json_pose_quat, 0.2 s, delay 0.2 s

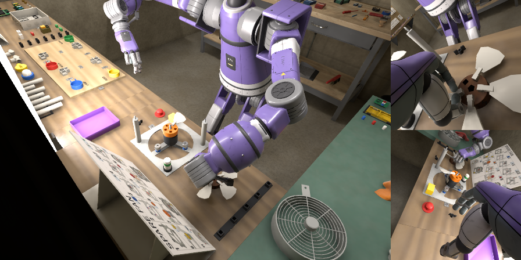R 362 -259 194, 0 0 -100, 28 96 0, 70, tips 15 4 125, 24 89 125, 6 89 125, -10 40 66. L 446 256 20, -5 -5 -100, 80 60 -7, 0, tips 18 -35 106, 19 -54 108, 6 -44 67, -10 -41 60. Base. Camera 841 566 727, -52 -49 -70, -72 70 4
{"right": {"position": [0.362, -0.259, 0.194], "rotation": [0.001, 0.143, 0.990, 0.000], "gripper": 0.070, "thumb": [0.015, 0.004, 0.125], "index": [0.024, 0.089, 0.125], "middle": [0.006, 0.089, 0.125], "ring": [-0.010, 0.040, 0.066]}, "left": {"position": [0.446, 0.256, 0.020], "rotation": [0.010, -0.446, -0.894, 0.035], "gripper": 0.000, "thumb": [0.018, -0.035, 0.106], "index": [0.019, -0.054, 0.108], "middle": [0.006, -0.044, 0.067], "ring": [-0.010, -0.041, 0.060]}, "base": [0.000, 0.000, 0.000]}

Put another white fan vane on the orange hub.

{"right": {"middle": [0.006, 0.090, 0.125], "ring": [-0.010, 0.040, 0.065]}, "left": {"position": [0.446, 0.257, 0.053], "rotation": [-0.004, -0.446, -0.894, 0.040], "thumb": [0.018, -0.037, 0.105], "index": [0.020, -0.051, 0.106], "middle": [0.006, -0.044, 0.066], "ring": [-0.010, -0.041, 0.059]}}
